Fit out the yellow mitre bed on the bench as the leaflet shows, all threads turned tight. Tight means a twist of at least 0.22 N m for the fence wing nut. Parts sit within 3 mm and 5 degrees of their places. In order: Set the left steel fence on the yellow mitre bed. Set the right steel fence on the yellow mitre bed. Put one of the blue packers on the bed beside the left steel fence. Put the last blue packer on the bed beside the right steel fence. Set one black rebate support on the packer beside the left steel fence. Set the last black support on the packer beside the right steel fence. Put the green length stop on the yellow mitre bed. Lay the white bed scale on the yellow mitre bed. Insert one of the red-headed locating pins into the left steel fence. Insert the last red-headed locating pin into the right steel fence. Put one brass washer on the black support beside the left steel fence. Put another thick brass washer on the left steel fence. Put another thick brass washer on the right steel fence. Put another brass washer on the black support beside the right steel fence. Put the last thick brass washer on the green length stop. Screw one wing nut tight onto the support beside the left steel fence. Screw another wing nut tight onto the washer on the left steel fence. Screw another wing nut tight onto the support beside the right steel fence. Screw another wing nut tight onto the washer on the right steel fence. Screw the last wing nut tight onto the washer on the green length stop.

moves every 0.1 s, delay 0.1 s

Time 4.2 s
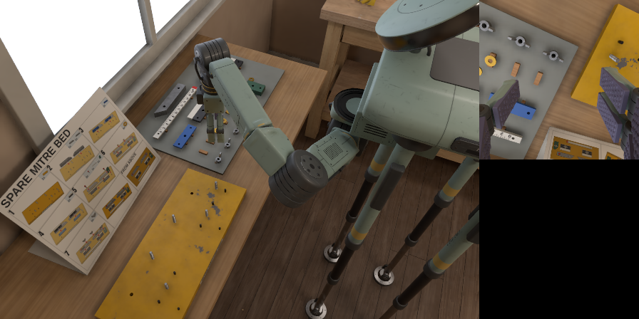C552 R483704448501600499502499400075e530662371

R471512545501475501500e463501535
R471512546500474501500e462506538
R472511545500475501500e465507539
R472511545501475501500e472501540
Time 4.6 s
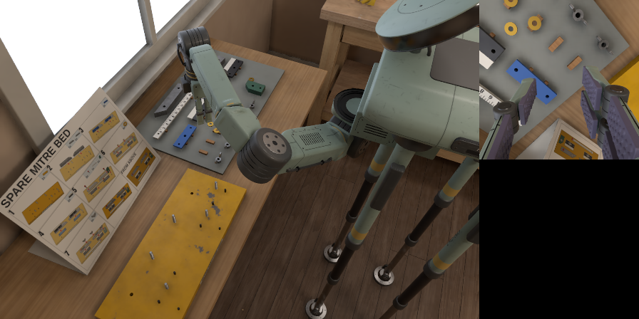C552 R471709468501600499538499408041e514663387

R472511545501475501500e476500542
R471511545501476501500e473512544
R471512544500477501500e475515545
R471513544500478501500
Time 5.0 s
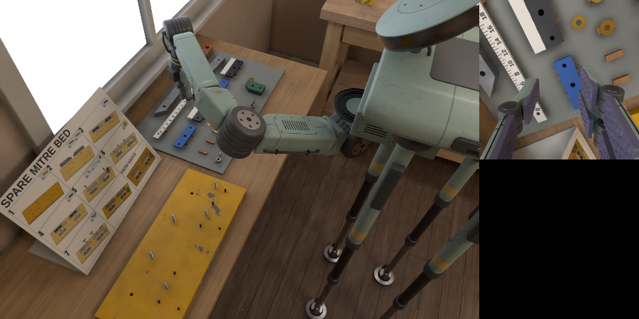C552 R459714487501600500569499428040e501665406

R472512544501479501500
R474513542501481501500
R474516540500484501500
R478519534500489501500
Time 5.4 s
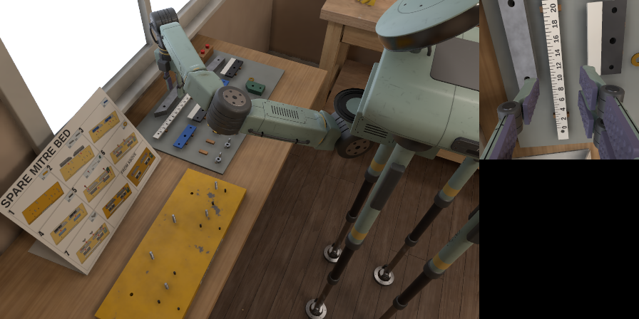C552 R447719506501600499588499452040e494670428

R482522528501494501500
R488522517
R494520508501499501500
R498512502
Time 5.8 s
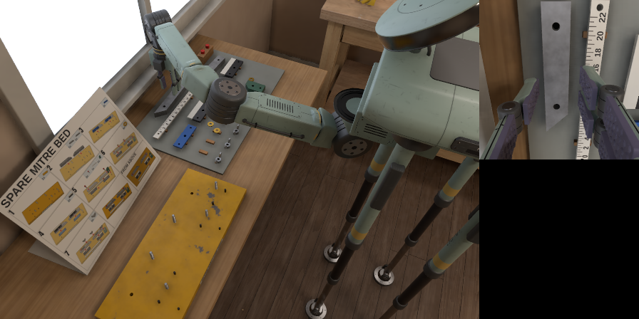C552 R441728517501600500591499459040e492675443

hold
hold
hold
R499507498
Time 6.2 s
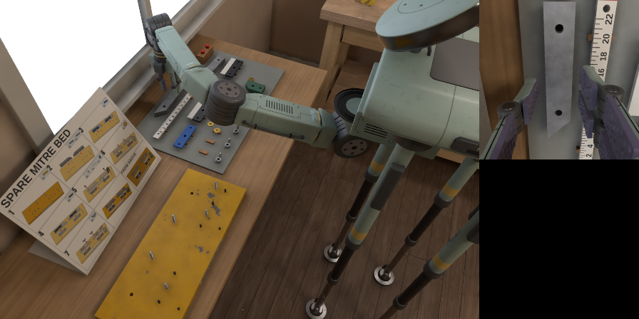C552 R440730517500600500592500460040e491677443

R498514497
R498517497
R499516499
R500515499
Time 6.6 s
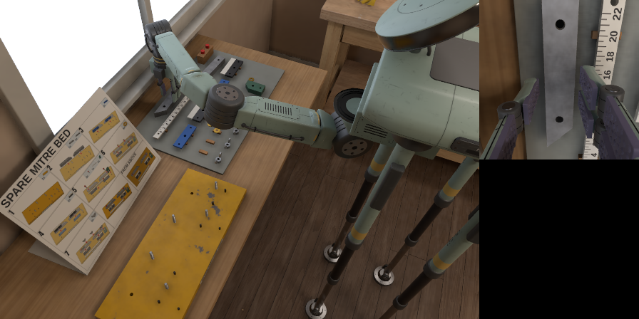C552 R440736516500600500592500460040e491679441

R500512500
R500506500
hold
R500500500
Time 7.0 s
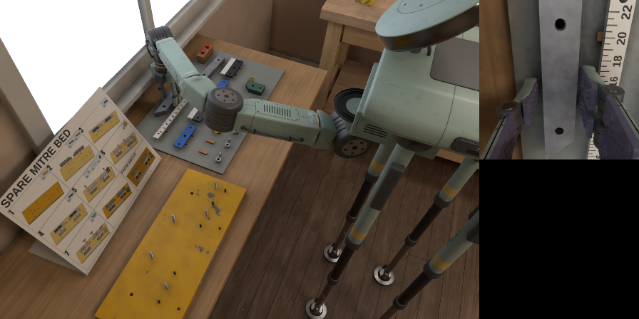C552 R440740516500600500592500460040e490681441

hold
R500500500500501500460
hold
hold
hold
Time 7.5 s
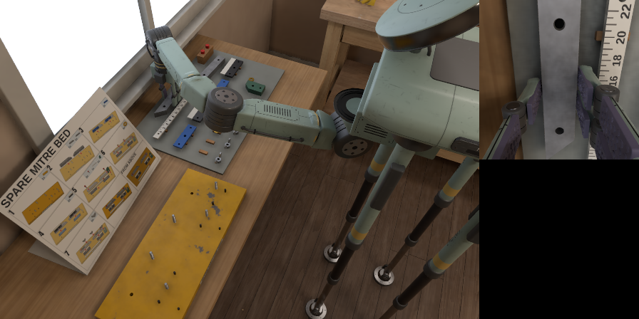C552 R440740516500600500591500459032e490681441

hold
hold
hold
hold
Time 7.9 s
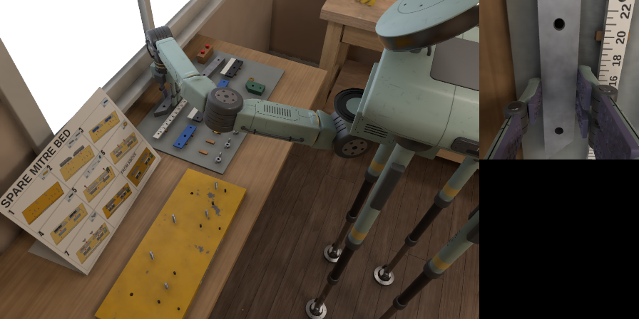C552 R440740516500600500591500459032e490681441

R500490500
R500478500
R501464496
R503458488
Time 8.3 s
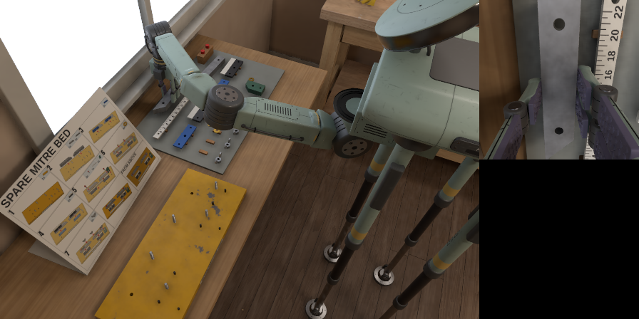C552 R440734516500600500591500459032e490680441

R505466472
R507479457
R508490448
R509497447499499499500
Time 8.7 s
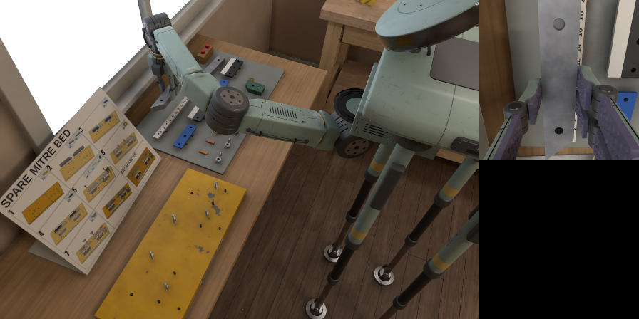C552 R442722502499600501591501459032e493672430

R509499447499497500500
R509500447500493500500
R510500446500484499500
R510500446500474499500
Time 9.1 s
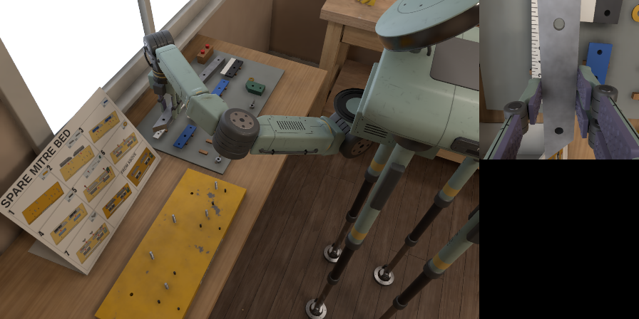C552 R446722479499600500594501467032e498670409

R509499448500469499500e522498460
R509499447500466499500e522504461
R508499447500463499500e524502464
R506500446500460500500e528496467
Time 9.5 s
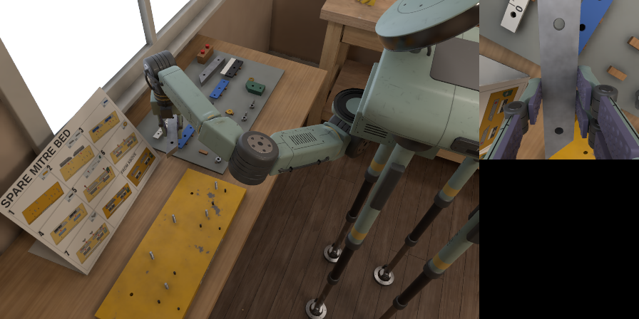C552 R450722456500600500599500514032e508669390

R505499447500459500500
R504499447500458499500e525504472
R501499448500458500500e521508476
R498500448499458500500
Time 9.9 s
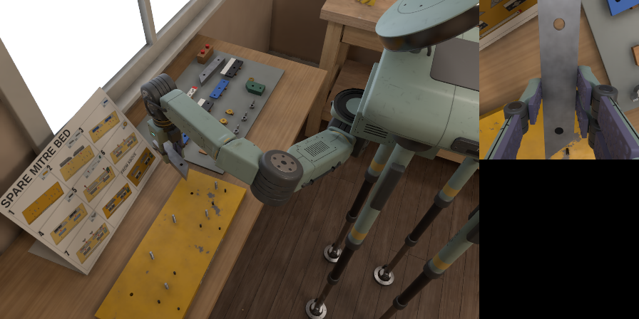C552 R452722432500600501571500570032e520669376

R497499450499459500500
R496498450500458500500
R494499449500458500500
R493499448500458500500
